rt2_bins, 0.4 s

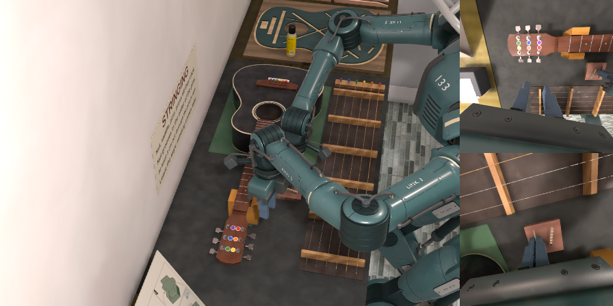R 441 11 730, 0 1 -100, 1 100 1, 1. L 465 255 877, -1 0 -100, -25 -97 0, 27. Base. Camera 284 1339 2086, 17 -71 -69, -98 -22 -2

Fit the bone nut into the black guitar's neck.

0 128 128 140 128 128 128 255 127 118 126 128 128 128 193 128 128 128
